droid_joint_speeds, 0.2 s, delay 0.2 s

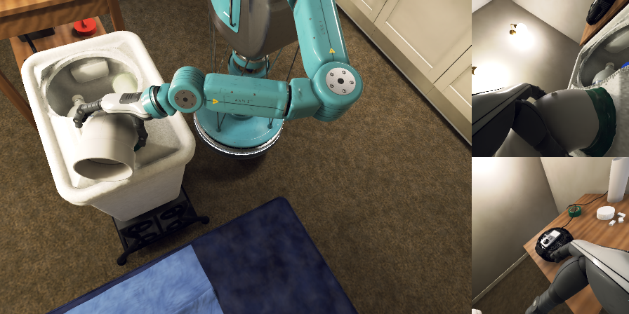R joints 2 55 48 125 72 -86 92, 455 -436 634, 53 67 -52, 56 -74 -38, 96, tips 15 -12 123, 21 106 124, 4 106 125. L joints 65 74 -58 109 61 -31 1, 596 334 523, 46 5 -89, -73 58 -35, 96, tips 15 20 119, 21 -113 120, 4 -114 121. Torso joints 227. Camera 583 757 1135, -30 -36 -88, -87 47 10

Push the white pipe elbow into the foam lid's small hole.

[0.00, 0.00, 0.00, 0.00, 0.00, 0.00, 0.00, 0.00, 0.000, 0.000, 0.000, 0.000, 0.000, 0.000, 0.000, 0.000, 0.000, 0.18, 0.21, 0.16, 0.31, 0.22, -0.29, 0.05, 0.00, -0.005, 0.008, -0.005, 0.000, -0.013, -0.004, 0.000, -0.011, -0.007, 0.000]
